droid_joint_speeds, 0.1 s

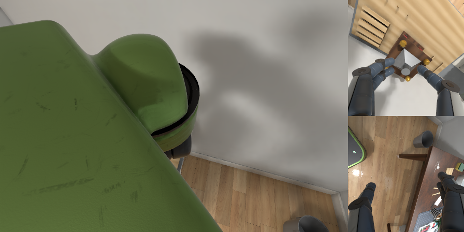R joints 21 -21 111 0 -105 0, 339 -316 111, 40 -15 -90, 85 -31 43, 126, tips 0 -75 146, 12 74 147, -12 74 147. L joints 79 25 92 -42 -107 -103, 115 764 320, 2 10 -100, -98 18 0, 47, tips 0 33 145, 12 -32 146, -12 -32 147. Torso joints 842. Base. Head 68 55. Camera 59 69 998, 22 54 -82, 93 -38 0

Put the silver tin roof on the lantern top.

[-0.01, 0.00, 0.00, 0.00, 0.00, 0.01, 0.00, 0.000, 0.000, 0.000, 0.000, 0.000, 0.000, 0.000, 0.000, 0.000, -0.09, -0.36, 0.62, -0.14, -0.06, -0.14, 0.62, 0.000, 0.000, 0.000, 0.000, 0.000, 0.000, 0.000, 0.000, 0.000, 0.000, 0.000, 0.000, 0.00, 0.00, 0.00]
